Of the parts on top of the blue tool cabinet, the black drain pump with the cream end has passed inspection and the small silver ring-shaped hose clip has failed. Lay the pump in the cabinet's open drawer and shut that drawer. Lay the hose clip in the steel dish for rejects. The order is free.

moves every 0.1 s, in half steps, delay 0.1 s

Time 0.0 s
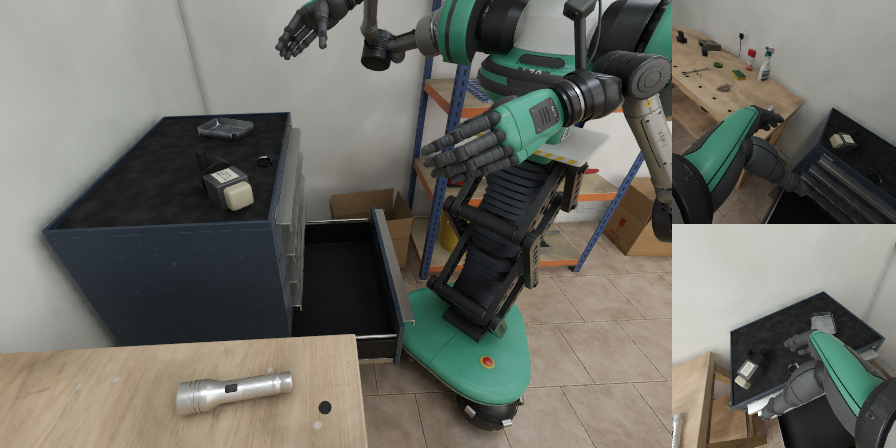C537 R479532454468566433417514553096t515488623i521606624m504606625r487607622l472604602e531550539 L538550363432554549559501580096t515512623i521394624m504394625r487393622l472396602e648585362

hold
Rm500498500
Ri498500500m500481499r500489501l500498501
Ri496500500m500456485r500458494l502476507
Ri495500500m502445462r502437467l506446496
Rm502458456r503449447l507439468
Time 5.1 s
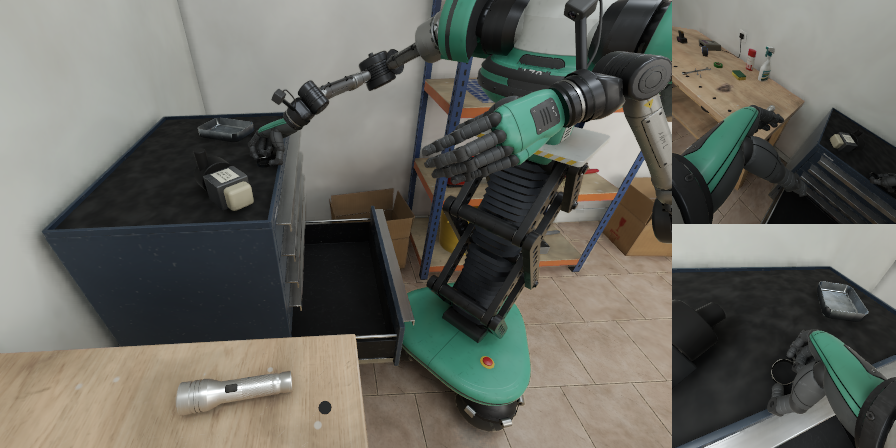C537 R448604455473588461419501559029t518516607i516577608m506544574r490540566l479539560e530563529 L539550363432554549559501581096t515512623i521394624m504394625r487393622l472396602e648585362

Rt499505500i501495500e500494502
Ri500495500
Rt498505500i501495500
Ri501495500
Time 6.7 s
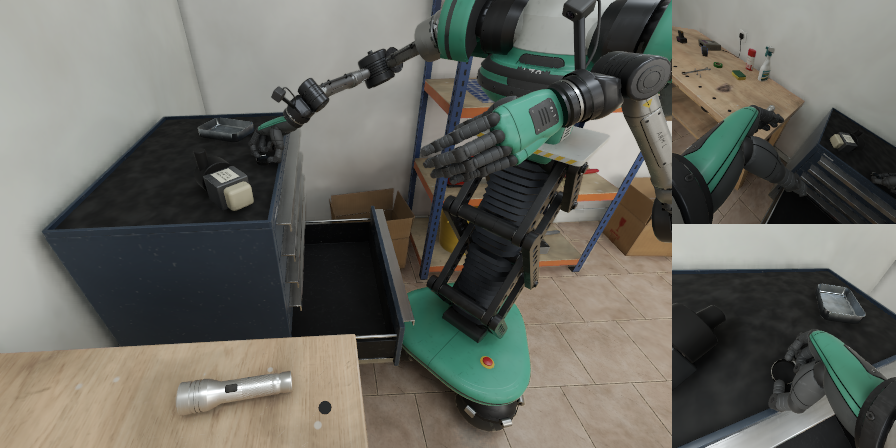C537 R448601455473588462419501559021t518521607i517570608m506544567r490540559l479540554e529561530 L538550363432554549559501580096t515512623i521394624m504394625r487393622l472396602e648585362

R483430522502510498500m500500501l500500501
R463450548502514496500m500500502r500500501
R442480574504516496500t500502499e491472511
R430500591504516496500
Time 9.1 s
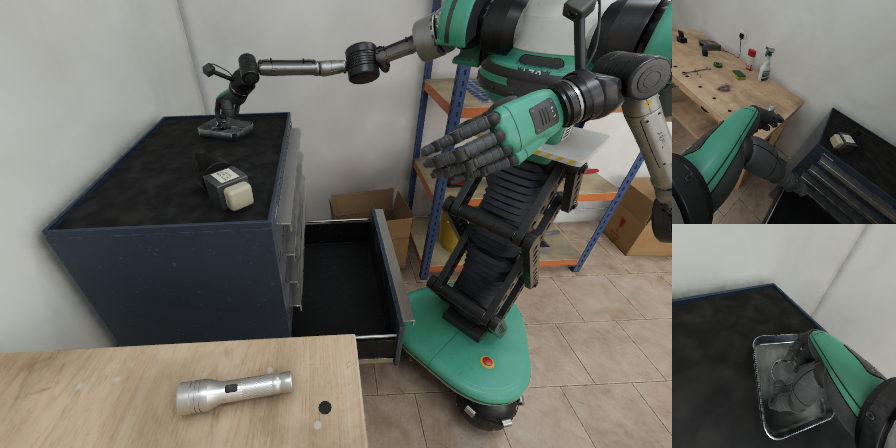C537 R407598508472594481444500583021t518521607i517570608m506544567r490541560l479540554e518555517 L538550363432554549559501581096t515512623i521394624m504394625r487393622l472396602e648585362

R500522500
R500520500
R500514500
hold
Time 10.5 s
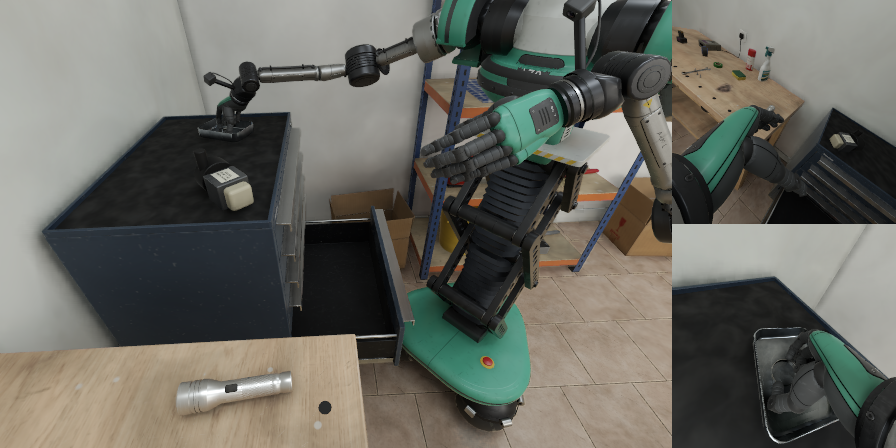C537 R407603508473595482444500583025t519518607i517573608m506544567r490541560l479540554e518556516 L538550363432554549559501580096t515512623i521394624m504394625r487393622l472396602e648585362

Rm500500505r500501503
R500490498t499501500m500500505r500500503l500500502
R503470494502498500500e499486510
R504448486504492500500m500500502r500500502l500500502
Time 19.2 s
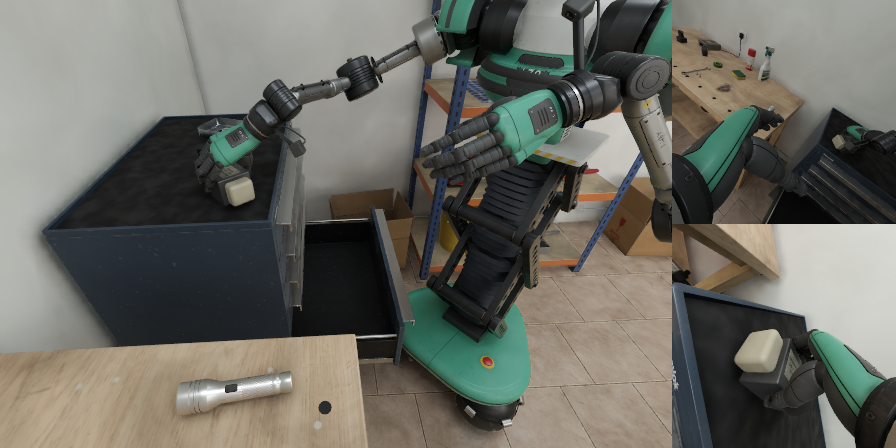C537 R435593415462586533425492434072t517502626i520592627m505586625r488588622l473591608e513558490 L538550363432554549559501581096t515512623i521394624m504394625r487393622l472396602e648585362

R506460499
R504472500t497532498r500496500
hold
hold
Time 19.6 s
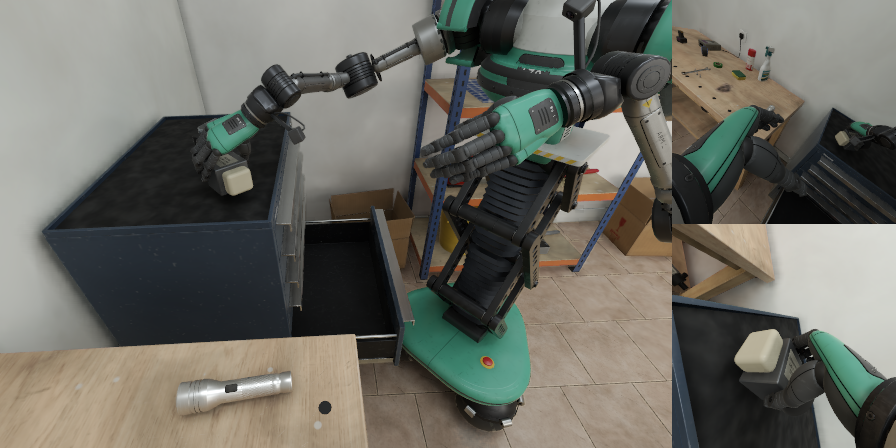C537 R435586415461587532426491434072t517502626i520592627m505586625r488588622l473591608e512556490 L538550363432554549559501580096t515512623i521394624m504394625r487393622l472396602e648585362

hold
hold
Rt496532498i501492502
R504490500
hold
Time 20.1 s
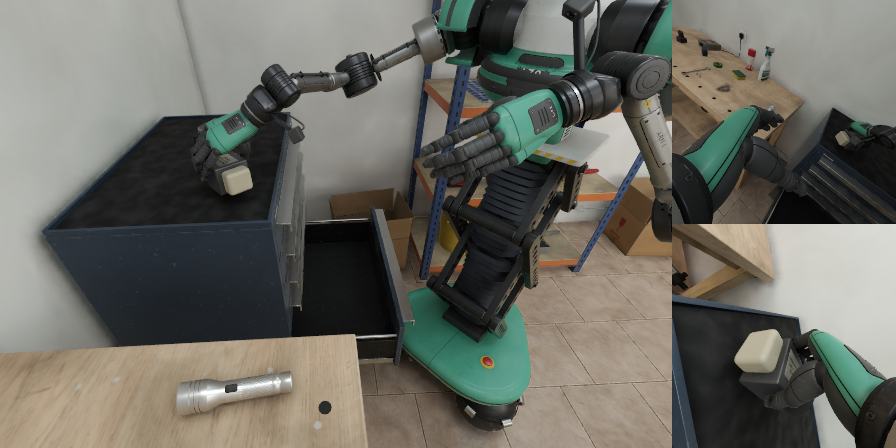C537 R435586415462586532426492434073t517502626i521593627m505586625r488588622l473591608e512556490 L538550363432554549559501580096t515512623i521394624m504394625r487393622l472396602e648585362

hold
R504492498t497532498i500487502m500487498
hold
hold
R516490520500506500500
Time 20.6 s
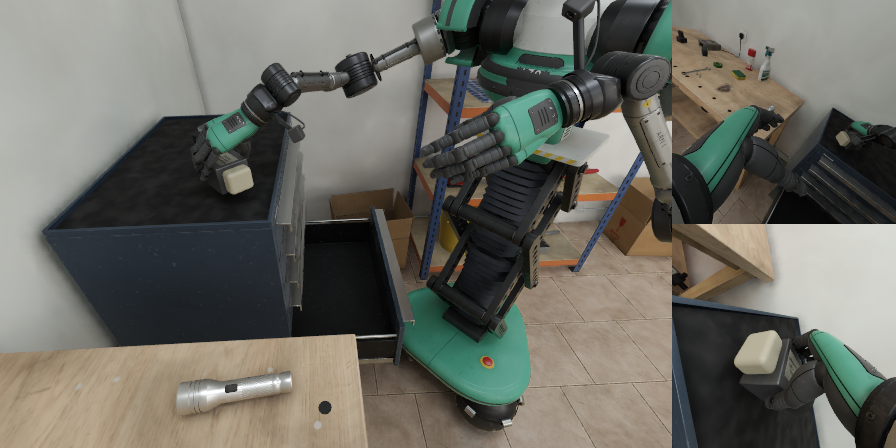C537 R435586415462586532426492434074t515501625i521595627m505586626r488588622l473591608e512556490 L538550363432554549559501580096t515512623i521394624m504394625r487393622l472396602e648585362

R530486540500512500500e501496542
R545482565498520500500e503494561
R556482579498526498500e506494569
R565482588498528498500
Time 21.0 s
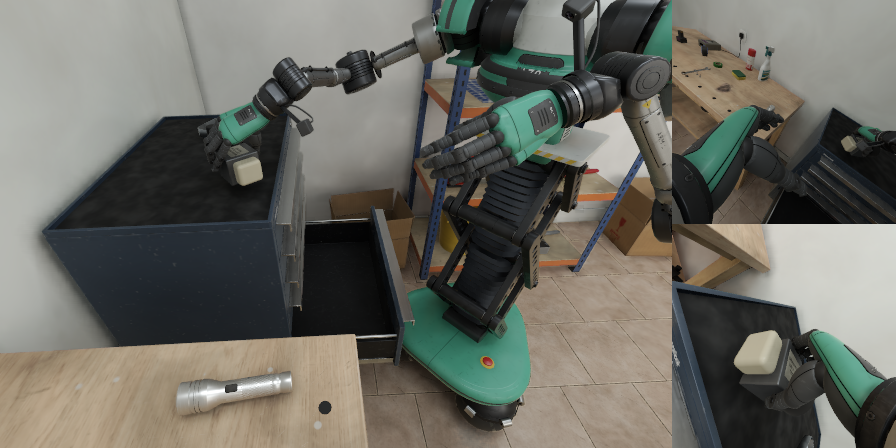C537 R442584424465587535419491442074t515501625i522595627m505586626r488589622l473591608e512556497 L538550363432554550559501580096t515512623i521394624m504394625r487393622l472396602e648585362

R569484590498530496500
R569486590498532496500
R569490590498532496500t499532498i500490501r499495500
R571496590500532496500
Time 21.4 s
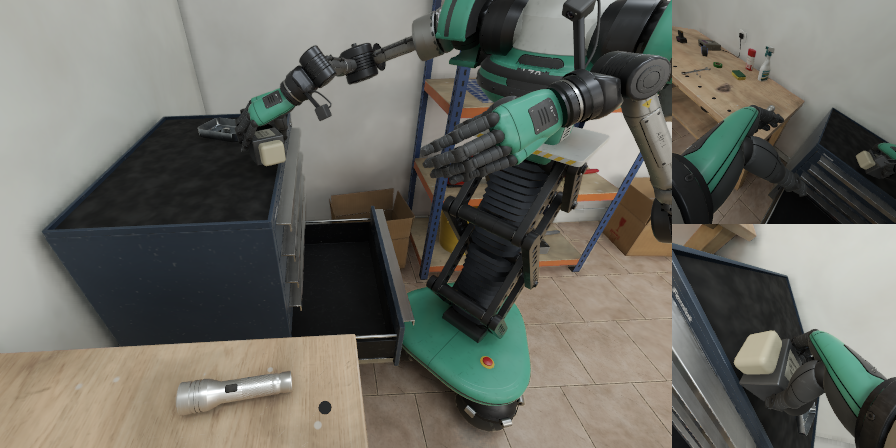C537 R454582440473588538410491457074t514501625i522595627m505586626r488589622l473591608e515554513 L538550363432554550559501580096t515512623i521394624m504394625r487393622l472396602e648585362

R573498590500532496500
R575506587502532496500e521452565
R577512583502532496500
R578524579503532494500
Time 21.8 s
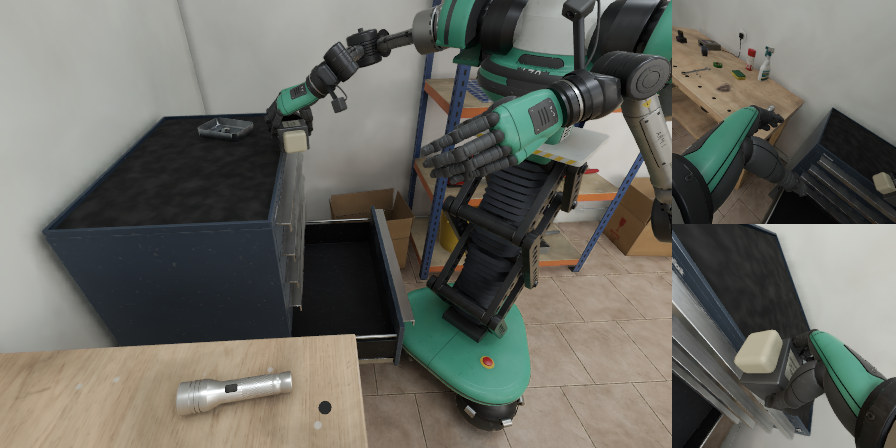C537 R468583458483589542403493478072t515502625i521591628m505586626r488589622l473591608e520546527 L538550363432554550559501580096t515512623i521394624m504394625r487393622l472396602e648585362

R576536575505532494500
R571550570505532494500
R565562564507530495500
R558574559506528497500i500494501m499486497r500494500
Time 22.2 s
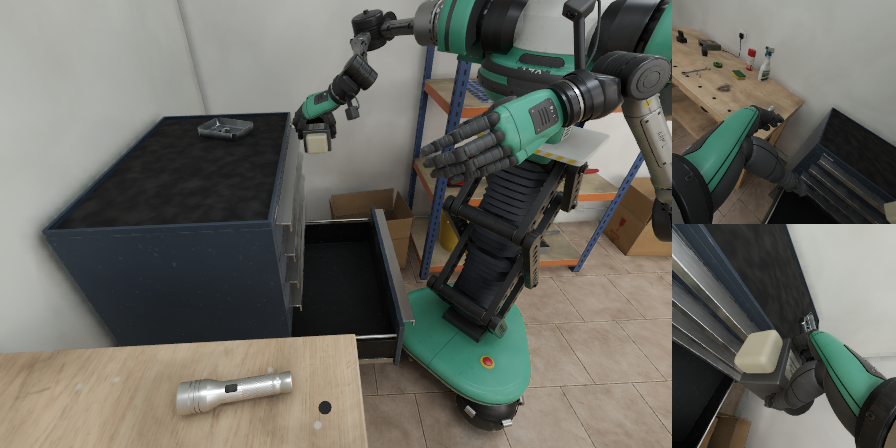C537 R486593475497589546400496502072t515502625i521591627m505586626r488589622l473591608e524536536 L538550363432554550559501580096t515512623i521394624m504394625r487393622l472396602e648585362

R550584554506524499500
R541592547504522498500
R534596542504520498500
R524594535504518500500
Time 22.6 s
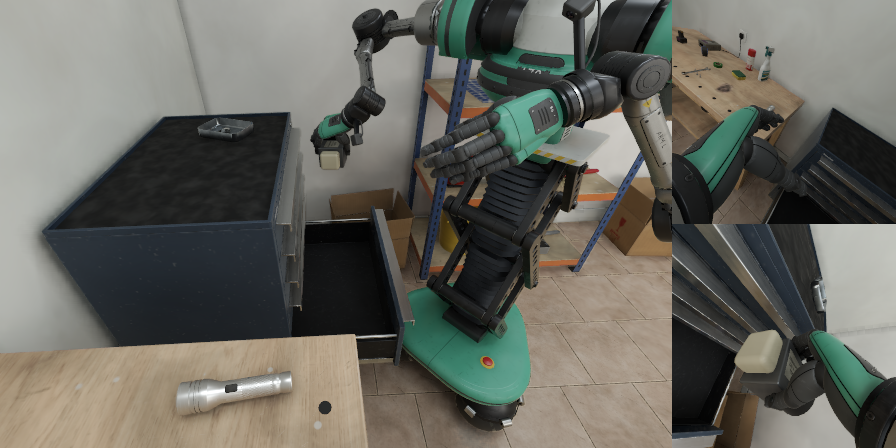C537 R495611486506587548402496518072t515502625i521592627m504586626r488588622l473591608e525536538 L538550363432554549559501580096t515512623i521394624m504394625r487393622l472396602e648585362

R519588528506514501500
R512570519504510500500
R509550513504508502500
R505522507502504502500
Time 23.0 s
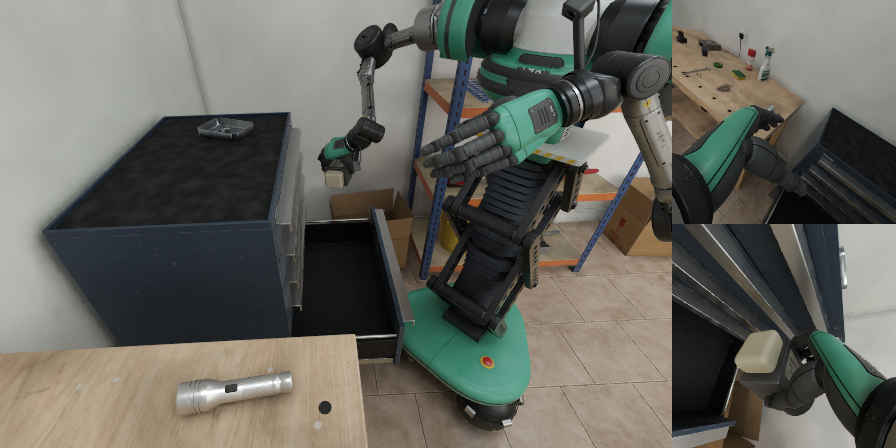C537 R499627491510586550404496527072t516502625i521592627m504586626r488588622l473591608e527547536 L538550363432554549559501580096t515512623i521394624m504394625r487393622l472396602e648585362

hold
hold
R500494498
hold
R500502500e496502500 L502506500e498510500
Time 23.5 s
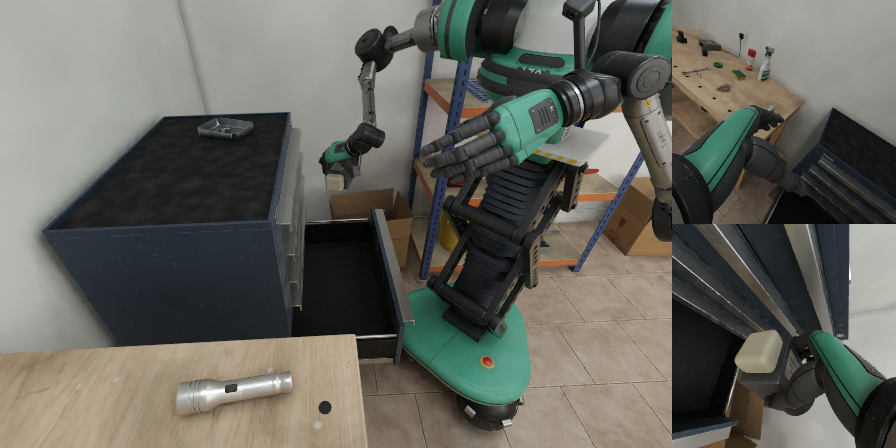C537 R499631493510586550404495528072t516502625i521592627m504586626r488588622l473591608e528549536 L538550363432554549559501580096t515512623i521394624m504394625r487393622l472396602e648585362

R502514500e498516500 L502518500e496522502
R502528498502500498500t496531498i501494501m500486498r500495500e500532500 L500534498e492538503
R500536498e500542500 L500542498e494548503
R500546498e500550500 L500554498e498554504
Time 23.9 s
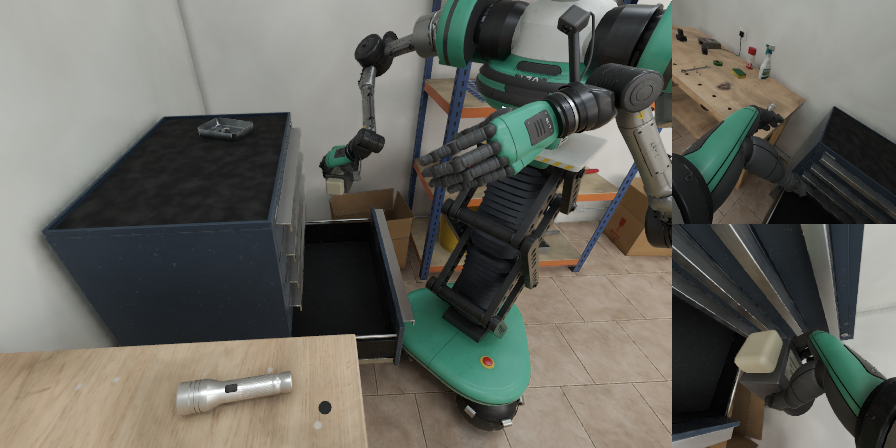C537 R499636493511586550404495528073t515502625i521593627m504586626r488588622l473591608e528553536 L538555363432554549559501580096t515512623i521394624m504394625r487393622l472396602e647589363

R502550498e500550500 L500556498e498556504
R502544498e498544500 L502548500e494552501
R500538498500500500500e496538500 L502542500500500500500e492550497
R500536500e494536499 L502540500e491548495
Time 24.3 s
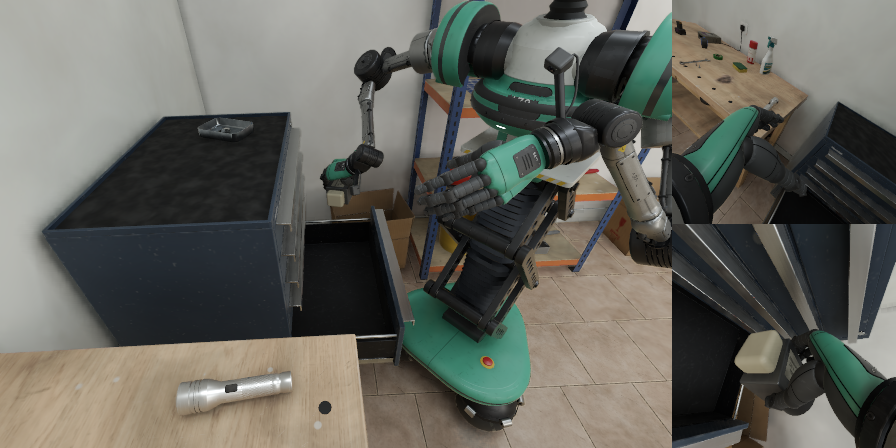C537 R500647493511586551404495528073t515502625i521593627m504587626r488589622l473591608e528563535 L538566363432554549559501581096t515512623i521394624m504394625r487393622l472396602e647600363

R500542500e494540499 L502546498e492552497
R500540498e492540497 L502546498e492552497
R502538498e490538497 L500544498502500500500e490552497
R500538498e490536497 L500542500e490550497
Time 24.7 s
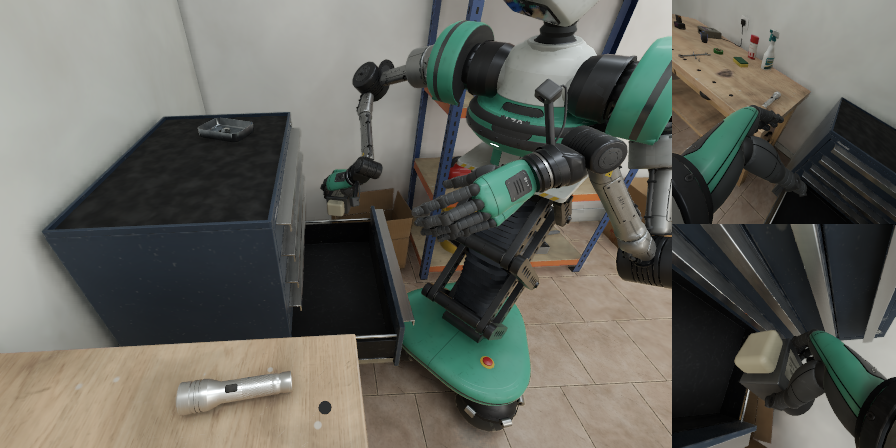C537 R500656493511586550404496528073t515502625i521593627m504587626r488589622l473591608e527572535 L538576363432554549559501581096t515512623i521394624m504394625r487393622l472396602e646611363

R500538498e490536497 L502542500e490550497
R500540498e490536497 L502542500e492552497
R502538500r499494500e488534497 L502542500e491552495
R500536498e487532494 L502540500e489552495
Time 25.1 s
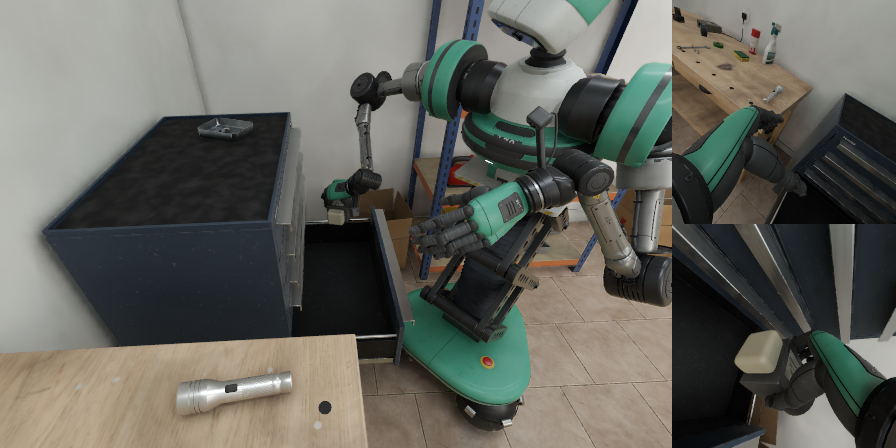C537 R500665493511586550404496528073t515502625i521593627m504587626r488589622l473591608e525580534 L538585363432553550559500581096t515512623i521394624m504394625r487393622l472396602e644622362

R500530498e485524494 L502534500e485550492
R498520498e481512494 L502524500498500500500e477546487
R500508498e486506496 L504510500e483528492
R500498498 L504500500e492510497
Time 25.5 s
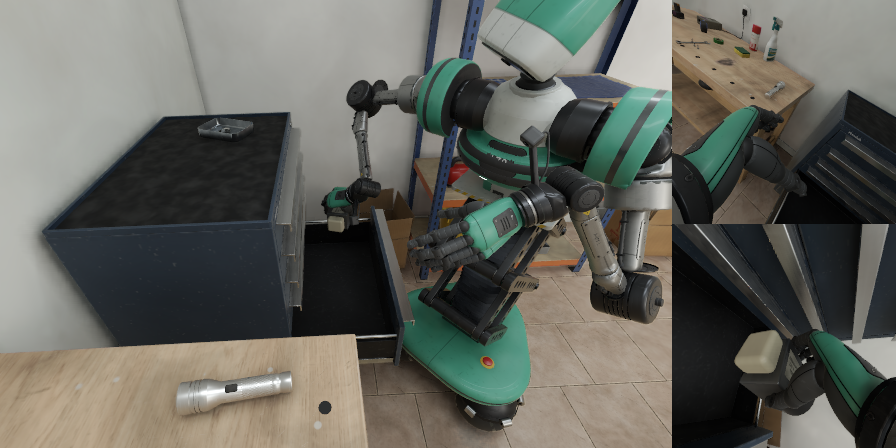C537 R499672493511586550404495528073t515502625i521593627m504587626r487589622l473591608e522585533 L538592363432554549559501581096t515512623i521394624m504394625r487393622l472396602e641632361

R500492500500500502500 L504494500500500502500e502498502
hold
R502498500
hold
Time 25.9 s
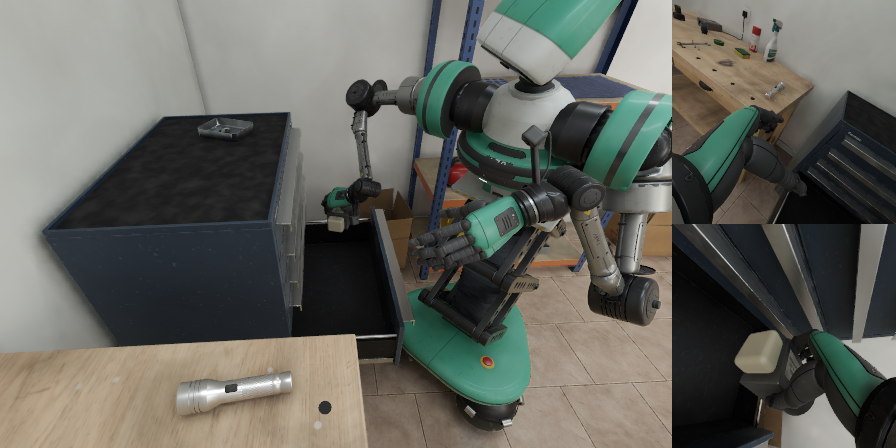C537 R499672493510586550404495528073t515502625i521593627m504586626r487589622l473591608e521585533 L538591363431554549559502581096t515512623i521394624m504394625r487393622l472396602e640633360

R500510500
R500534502504502500500
R500562504506502501500
R497584508506504501500
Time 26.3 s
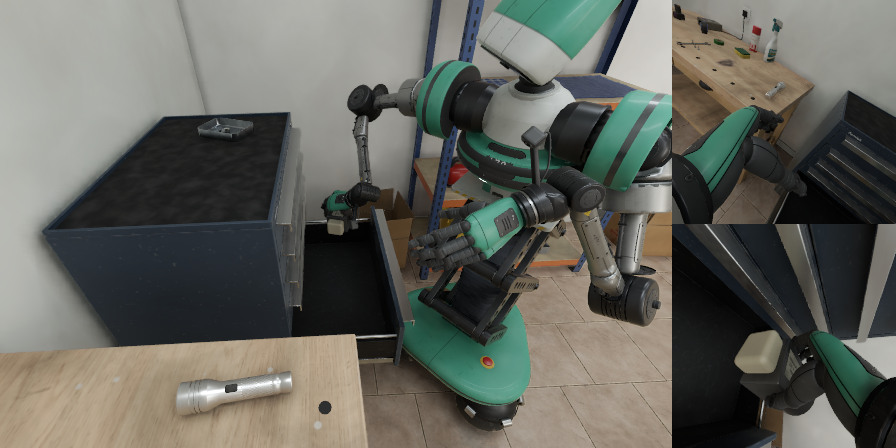C537 R499675493510586551404495529073t515502625i521593627m504586626r487589622l473591608e522589533 L538591363431554549559501581096t515512623i521394624m504394625r487393622l472396602e640633360

R499600510504504500500
R501606508502502502500
R503610506498502504500
R503610504
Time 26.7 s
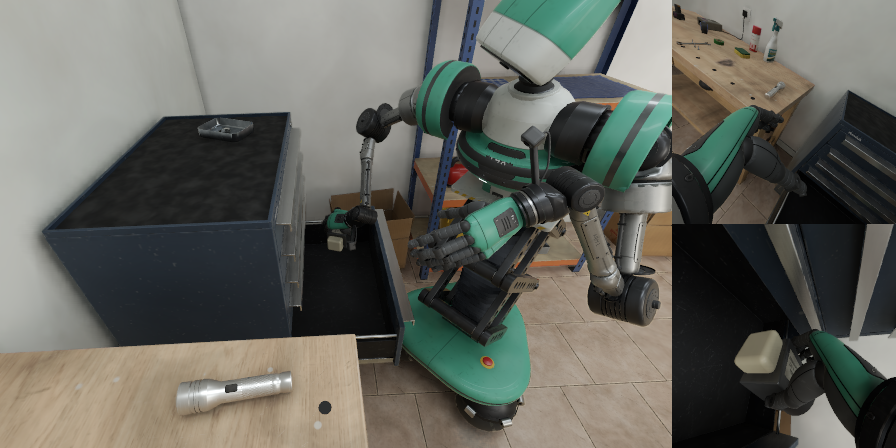C537 R499698495511584553405493531073t515502625i521593627m504586626r487589622l473591608e530606530 L538591363431554549559501581096t515512623i521394624m504394625r487393622l472396602e640633360

R503608504496500503500
R504606502
R504600502498500504500
R502588498e518548450
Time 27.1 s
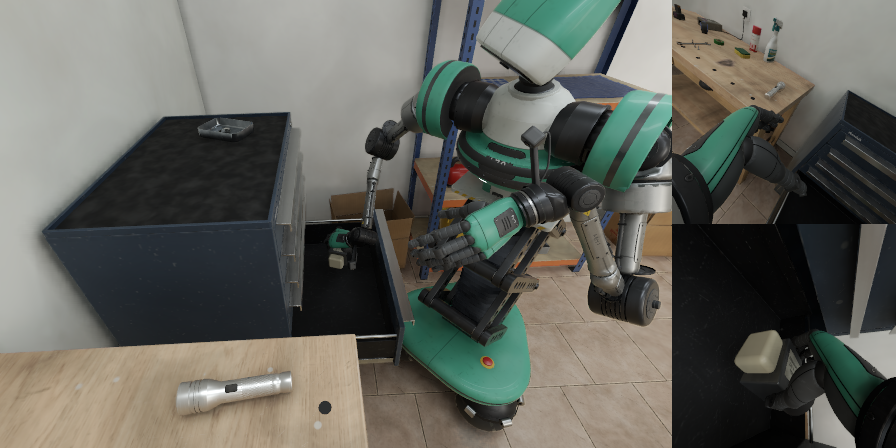C537 R499721496510585551406492532073t515502625i521593627m504586626r487589622l473591608e537620523 L538591363431554549559501581096t515512623i521394624m504394625r487393622l472396602e640633360

R500574500
R498564500
R502550500
R500536498
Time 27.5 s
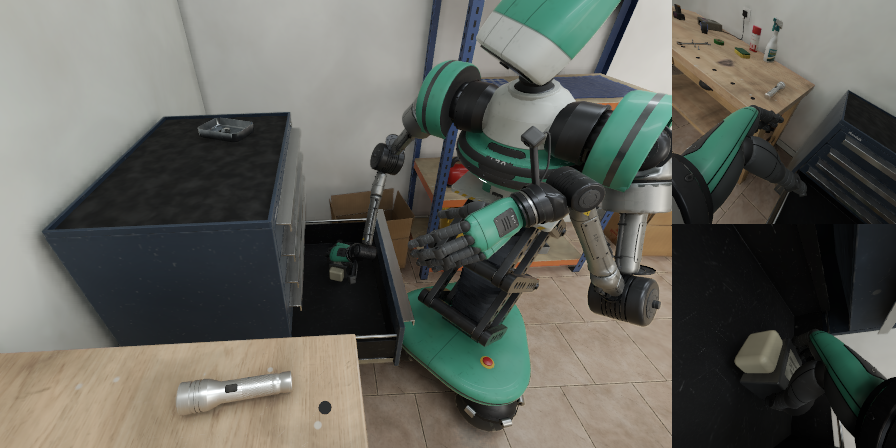C537 R499736496510586551406492532073t515502625i521593627m504586626r487589622l473591608e541630512 L538591363431554549559501581096t515512623i521394624m504394625r487393622l472396602e640633360

R498526500
R500524498
R502516500
hold
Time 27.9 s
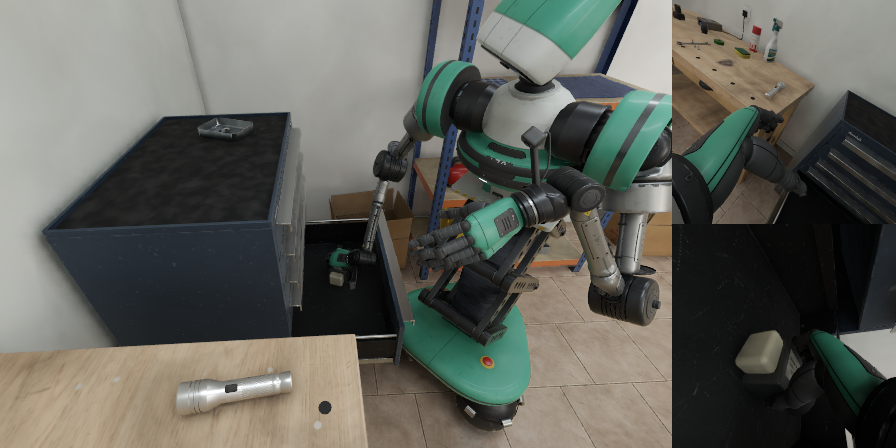C537 R499743496509586551406491532073t513502625i521593627m503587626r487589622l473591608e543633506 L538591363431554549559501581096t515512623i521394624m504394625r487393622l472396602e640633360

L498500502
hold
hold
R504506498t500524500i501496501m501488499r500494501
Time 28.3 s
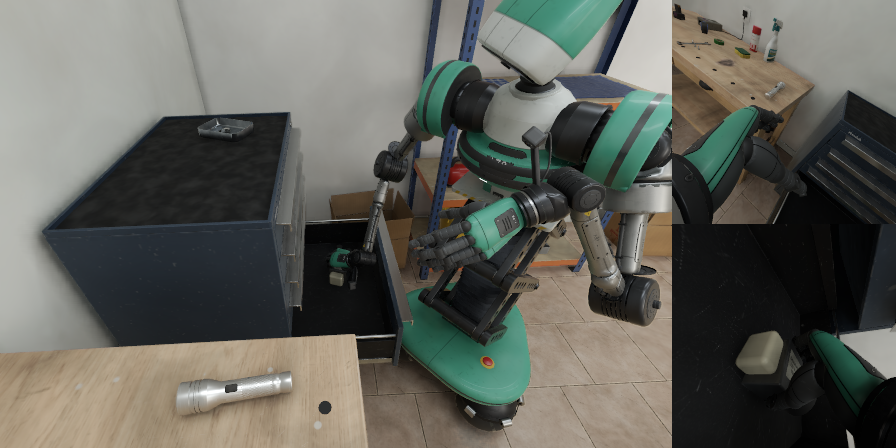C537 R499743496508586550406490532073t512502625i521593627m503587626r487589622l473591608e543634506 L538591363431554549559501581096t515512623i521394624m504394625r487393622l472396602e640633360

R504506500498500498500t500509501i500498501m501495500r500498500
R504504500t500499500i500500501m500501500r500501500
R504502500t500499500i500499500l500502500
R504500500t500500501i501498501m500503500r500503500l500503499
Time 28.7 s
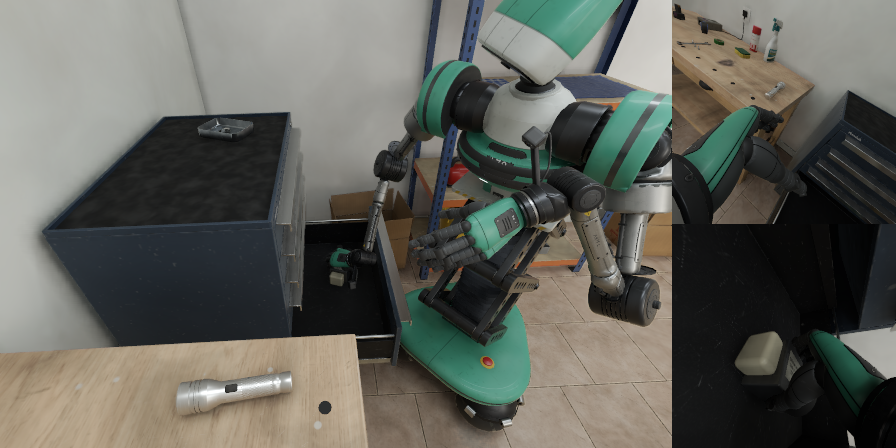C537 R499743496508586550406490532079t513498625i520598627m503587626r487589622l473591608e543633506 L538591363431554549559501581096t515512623i521394624m504394625r487393622l472396602e640633360

R502500500t500501501i501499500m500503500r500503500l500503499
Rt500500501i501502500m500506500r500507500l500505498
R500500500t502497500i501505499m500512500r500510500l500507497
Rt503495499i501508498m500513500r501510500l500508496
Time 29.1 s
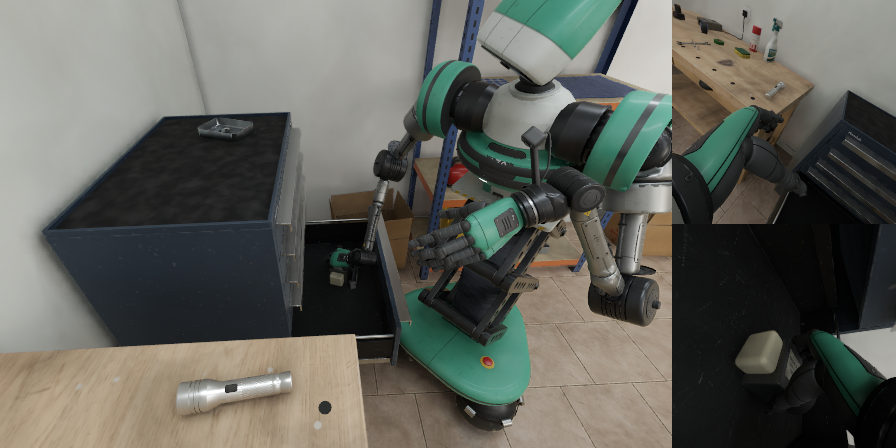C537 R499743496508586550406491532086t512495625i521599626m503592626r487595622l472596606e543633507 L538591363431554549559501581096t515512623i521394624m504394625r487393622l472396602e640633360

Rt504495499i501507498
Rt503497499i500506498m501503499
Rt502496499i500503499m501502499r500503500l499503499
R500488496t500498499i499500500m500503499r500504500l499503498
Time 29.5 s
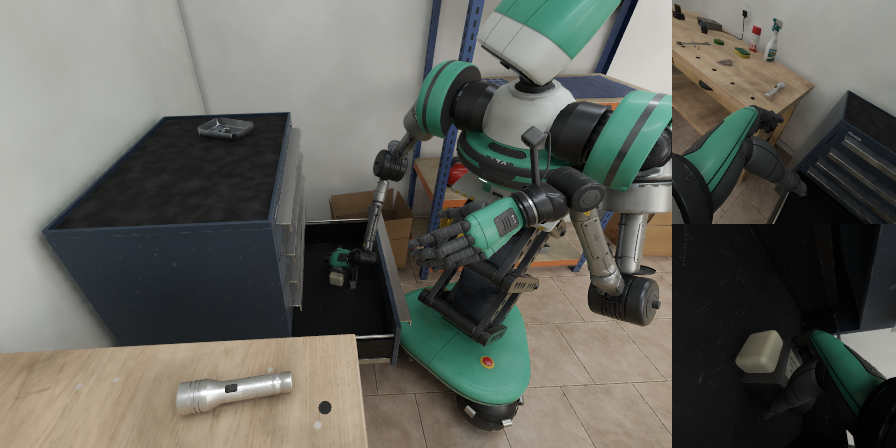C537 R499743496509586550406491532096t516489623i521608623m504603626r488603622l473601604e543633507 L538591363431554549559501581096t515512623i521394624m504394625r487393622l472396602e640633360

R501468492500498500500i500498501
R501454492t499501500m500502500
R501450492l501500500
R503448494500498498500l501499501
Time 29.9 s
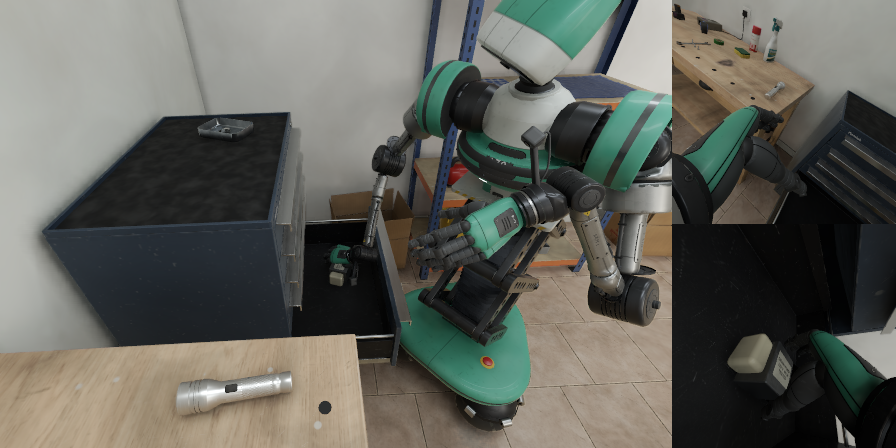C537 R499736494508586550405491531096t516488623i521606624m504606625r488607622l472604602e542631511 L538591363431554549559501581096t515512623i521394624m504394625r487393622l472396602e640633360

R506448497e484470536
R508440503498498498500l500501500e481462542
R513430508498496498500e480452550
R518418518498492498500
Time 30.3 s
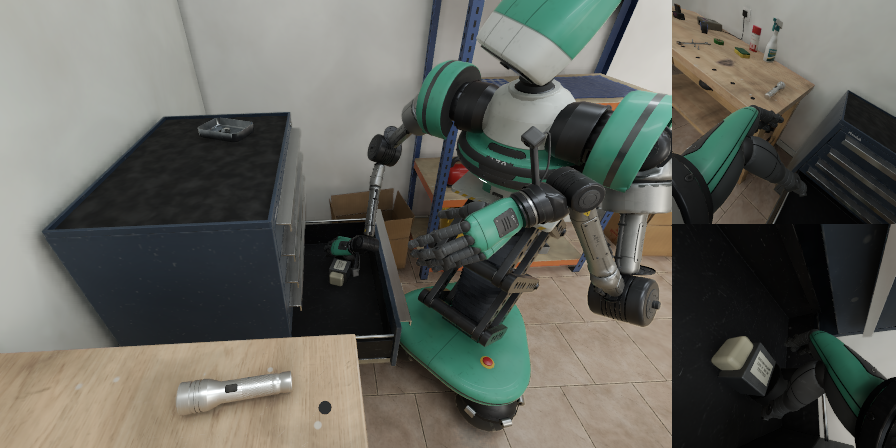C537 R501724494508587549405492530096t515488623i521606624m504606625r488607622l472603603e539625519 L538591363431554549559501581096t515512623i521394624m504394625r487393622l472396602e640633360

R527414527498490496500
R536412539498490496500
R547414546497488494500
R563422548497486494500
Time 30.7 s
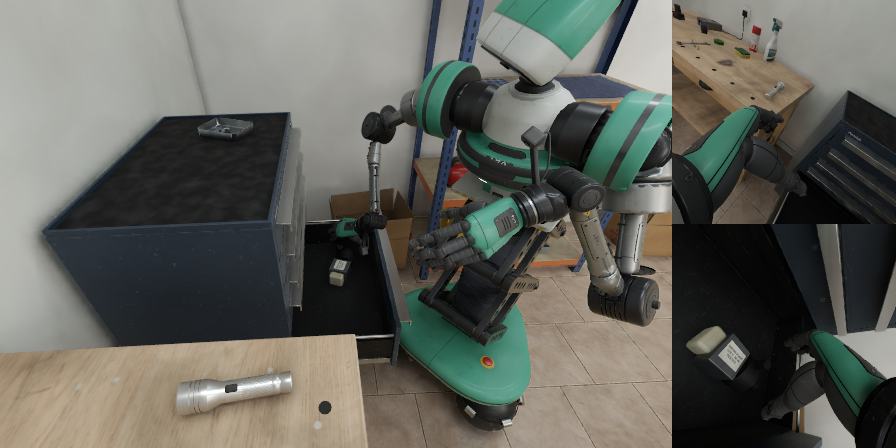C537 R507707500507587548403495523096t515488623i521606624m504606625r488607622l472603603e534609531 L538591363431554549559501581096t515512623i521394624m504394625r487393622l472396602e640633360

R577434547497486494500
R591452545497486494500
R600466542497486494500
R606480537497488494500
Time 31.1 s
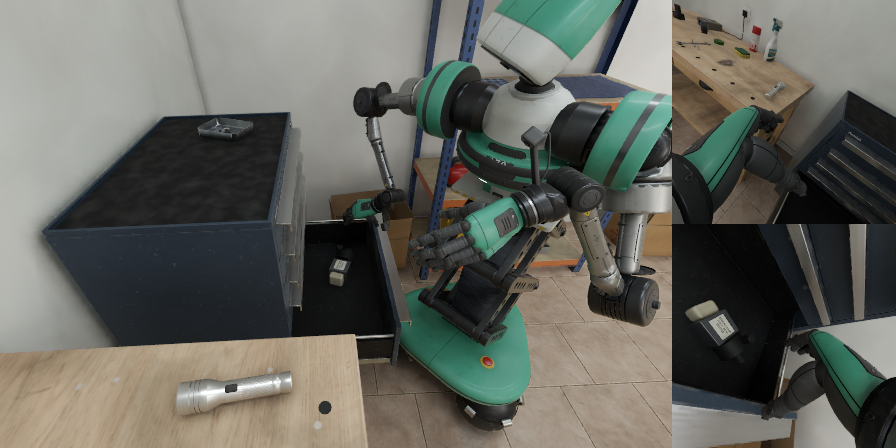C537 R523694509505589546401499513096t515488623i521606624m504606625r488607622l472603603e527589537 L538591363431554549559501581096t515512623i521394624m504394625r487393622l472396602e640633360

R611490533497488494500
R613500530497488494500
R614506528497488494500
R612512523497488494500
